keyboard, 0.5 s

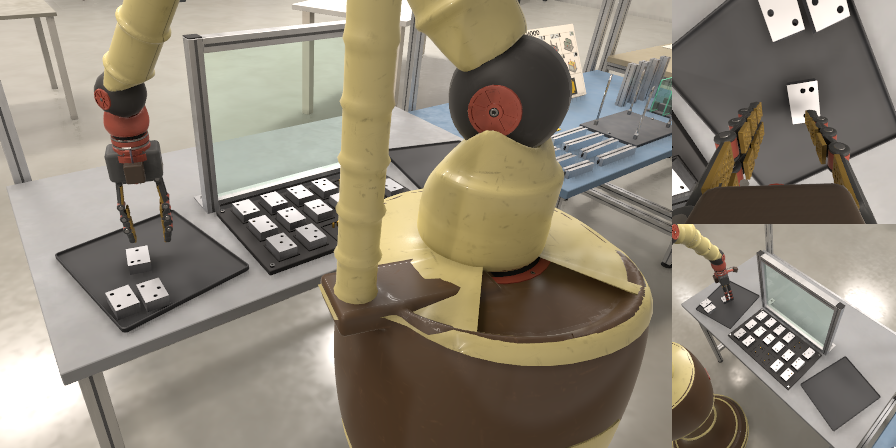R -349 570 856, 1 100 1, -96 1 -27, 52. Base. Camera 648, 2 54 84, 100 -4 0

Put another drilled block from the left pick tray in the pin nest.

> a18 f13 s10 q4
